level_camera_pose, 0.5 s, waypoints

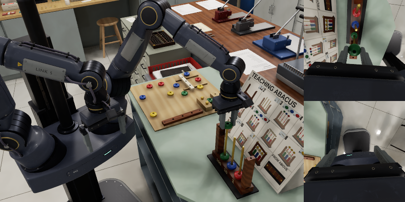R -191 573 643, 0 100 0, -77 0 -63, 110. L 220 662 780, 0 100 -1, -95 0 -32, 33. Base. Camera 1613, -5 57 82, 100 9 0
R452643411500600500423500437110 L555666445500600499405500468033 B500500500

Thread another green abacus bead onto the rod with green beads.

L555677445500600499405499468000
